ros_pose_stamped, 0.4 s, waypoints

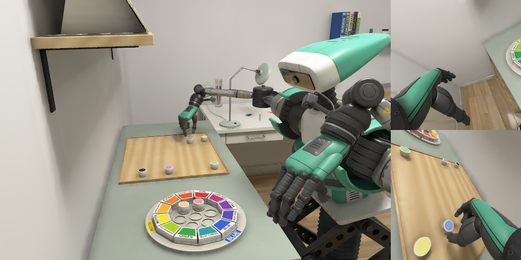R 426 -625 63, 0 0 -100, 76 65 0, 27, tips 15 17 124, 15 76 126, 7 44 74, -10 40 66, -21 39 60. L 336 386 256, 0 0 -100, -96 -29 0, 96, tips 15 12 123, 21 -106 124, 4 -106 125, -13 -107 122, -28 -104 102. Base. Camera 586 853 570, -12 -94 -32, -99 14 -2
right_pose: {position: {x: 0.4261, y: -0.6251, z: 0.0633}, orientation: {x: -0.421, y: -0.907, z: -0.001, w: 0.001}}
right_gripper: {position: 0.0273}
right_thumb: {thumb_x: 0.0145, thumb_y: 0.0174, thumb_z: 0.1244}
right_index: {index_x: 0.0150, index_y: 0.0758, index_z: 0.1258}
right_middle: {middle_x: 0.0067, middle_y: 0.0435, middle_z: 0.0740}
right_ring: {ring_x: -0.0097, ring_y: 0.0400, ring_z: 0.0656}
right_little: {little_x: -0.0215, little_y: 0.0391, little_z: 0.0599}
left_pose: {position: {x: 0.3360, y: 0.3861, z: 0.2556}, orientation: {x: -0.803, y: 0.596, z: -0.001, w: 0.000}}
left_gripper: {position: 0.0960}
left_thumb: {thumb_x: 0.0151, thumb_y: 0.0120, thumb_z: 0.1231}
left_index: {index_x: 0.0211, index_y: -0.1057, index_z: 0.1242}
left_middle: {middle_x: 0.0040, middle_y: -0.1062, middle_z: 0.1253}
left_ring: {ring_x: -0.0125, ring_y: -0.1069, ring_z: 0.1215}
left_little: {little_x: -0.0281, little_y: -0.1044, little_z: 0.1022}
base: {forward: 0.0000, left: 0.0000, turn_left: 0.000}

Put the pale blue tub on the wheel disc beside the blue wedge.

right_pose: {position: {x: 0.4268, y: -0.6237, z: 0.0334}, orientation: {x: -0.421, y: -0.907, z: 0.000, w: 0.001}}
right_gripper: {position: 0.0278}
right_thumb: {thumb_x: 0.0146, thumb_y: 0.0171, thumb_z: 0.1244}
right_middle: {middle_x: 0.0067, middle_y: 0.0436, middle_z: 0.0742}
right_ring: {ring_x: -0.0097, ring_y: 0.0401, ring_z: 0.0655}
right_little: {little_x: -0.0213, little_y: 0.0391, little_z: 0.0599}
left_pose: {position: {x: 0.3360, y: 0.3863, z: 0.2554}, orientation: {x: -0.803, y: 0.596, z: -0.001, w: 0.000}}
base: {forward: 0.0000, left: 0.0001, turn_left: 0.000}
